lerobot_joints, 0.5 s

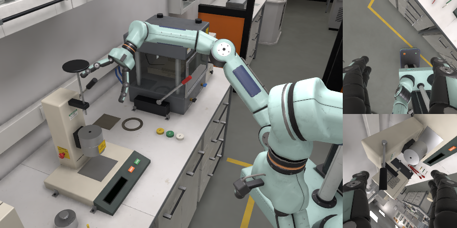R joints 66 30 52 54 -22 79 138, 670 -611 1332, 70 34 -62, -71 38 -59, 152, tips 0 -92 177, 15 90 178, -15 90 178. L joints -41 14 -25 66 -65 136 52, 490 224 1433, 0 0 -100, 0 -100 0, 152, tips 0 92 177, 15 -91 178, -15 -91 178. Torso joints 582. Camera 784 482 1957, -29 -76 -59, -93 35 0
{"right_j1.pos": 65.8, "right_j2.pos": 30.3, "right_j3.pos": 52.3, "right_j4.pos": 53.6, "right_j5.pos": -22.1, "right_j6.pos": 79.4, "right_j7.pos": 137.6, "right_grip.pos": 100, "right_thumb_x.pos": 0.0, "right_thumb_y.pos": -91.8, "right_thumb_z.pos": 176.7, "right_index_x.pos": 15.2, "right_index_y.pos": 90.3, "right_index_z.pos": 178.2, "right_middle_x.pos": -15.2, "right_middle_y.pos": 90.3, "right_middle_z.pos": 178.2, "left_j1.pos": -40.8, "left_j2.pos": 13.7, "left_j3.pos": -24.9, "left_j4.pos": 65.8, "left_j5.pos": -65.3, "left_j6.pos": 136.3, "left_j7.pos": 51.6, "left_grip.pos": 100, "left_thumb_x.pos": 0.0, "left_thumb_y.pos": 92.1, "left_thumb_z.pos": 176.6, "left_index_x.pos": 15.2, "left_index_y.pos": -90.6, "left_index_z.pos": 178.0, "left_middle_x.pos": -15.2, "left_middle_y.pos": -90.6, "left_middle_z.pos": 178.0, "t1.pos": 581.8}

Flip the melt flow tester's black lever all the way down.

{"right_j1.pos": 78.4, "right_j2.pos": 27.2, "right_j3.pos": 60.6, "right_j4.pos": 73.8, "right_j5.pos": -10.9, "right_j6.pos": 64.3, "right_j7.pos": 133.7, "right_grip.pos": 100, "right_thumb_x.pos": 0.0, "right_thumb_y.pos": -91.7, "right_thumb_z.pos": 176.7, "right_index_x.pos": 15.2, "right_index_y.pos": 90.1, "right_index_z.pos": 178.2, "right_middle_x.pos": -15.2, "right_middle_y.pos": 90.1, "right_middle_z.pos": 178.2, "left_j1.pos": -40.8, "left_j2.pos": 13.7, "left_j3.pos": -24.9, "left_j4.pos": 65.9, "left_j5.pos": -65.2, "left_j6.pos": 136.1, "left_j7.pos": 51.7, "left_grip.pos": 100, "left_thumb_x.pos": 0.0, "left_thumb_y.pos": 92.1, "left_thumb_z.pos": 176.5, "left_index_x.pos": 15.2, "left_index_y.pos": -90.6, "left_index_z.pos": 178.0, "left_middle_x.pos": -15.2, "left_middle_y.pos": -90.6, "left_middle_z.pos": 178.0, "t1.pos": 582.3}
